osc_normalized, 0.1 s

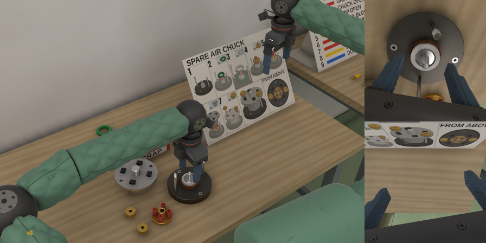R 532 -680 245, 0 0 -100, 0 -100 0, 110. L 535 -252 70, 0 0 -100, -97 24 0, 61. Camera -40 418 986, 52 -57 -64, -75 -67 -1

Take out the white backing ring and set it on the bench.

[0.001, 0.001, 0.000, 0.000, 0.000, 0.000, -1.00, 0.001, -0.002, -0.006, 0.000, 0.000, 0.000, -0.10]
